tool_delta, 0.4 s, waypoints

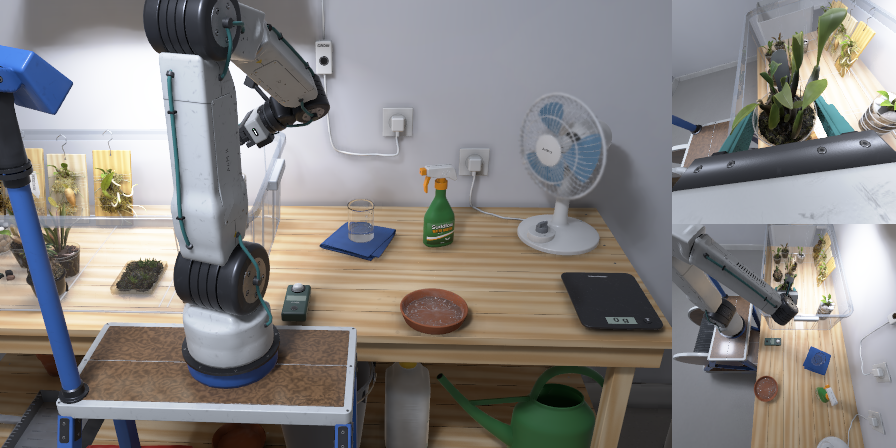R -265 510 1356, -88 47 8, 9 0 100, 79. Camera 873, -1 46 89, 100 2 0

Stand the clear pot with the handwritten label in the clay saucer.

R464500408478500512498
